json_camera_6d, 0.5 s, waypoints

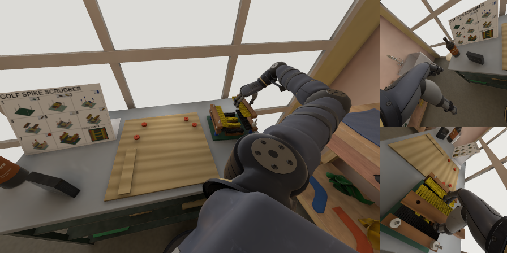R 304 -124 737, -3 61 79, -99 9 -10, 59, tips 15 10 124, 24 84 125, 7 84 125, -10 42 56, -22 41 51. L -463 177 23, 0 71 70, 79 43 -44, 96, tips 15 12 123, 21 -106 124, 4 -106 125, -13 -107 122, -28 -104 102. Base. Head -52 44. Camera 604, 0 -71 -70
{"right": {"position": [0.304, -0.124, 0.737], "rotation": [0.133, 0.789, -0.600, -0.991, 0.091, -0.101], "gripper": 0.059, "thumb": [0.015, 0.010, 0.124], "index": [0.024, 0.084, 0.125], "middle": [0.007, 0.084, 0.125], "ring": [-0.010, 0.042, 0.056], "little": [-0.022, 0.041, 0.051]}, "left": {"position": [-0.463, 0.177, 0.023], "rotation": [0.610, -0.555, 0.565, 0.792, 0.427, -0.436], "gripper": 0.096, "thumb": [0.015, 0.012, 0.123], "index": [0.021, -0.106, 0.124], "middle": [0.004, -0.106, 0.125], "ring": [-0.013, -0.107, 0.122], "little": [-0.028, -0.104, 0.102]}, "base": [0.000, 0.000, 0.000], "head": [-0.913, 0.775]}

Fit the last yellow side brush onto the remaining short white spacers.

{"right": {"position": [0.351, -0.112, 0.754], "rotation": [0.086, 0.792, -0.605, -0.996, 0.061, -0.062], "gripper": 0.044, "thumb": [0.016, 0.028, 0.122], "index": [0.023, 0.075, 0.125], "middle": [0.006, 0.074, 0.123], "ring": [-0.011, 0.042, 0.057], "little": [-0.021, 0.041, 0.052]}, "left": {"position": [-0.463, 0.177, 0.023], "rotation": [0.610, -0.555, 0.565, 0.792, 0.427, -0.436], "gripper": 0.096, "thumb": [0.015, 0.012, 0.123], "index": [0.021, -0.106, 0.124], "middle": [0.004, -0.106, 0.125], "ring": [-0.013, -0.107, 0.122], "little": [-0.028, -0.104, 0.102]}, "base": [0.000, 0.000, 0.000], "head": [-0.913, 0.775]}
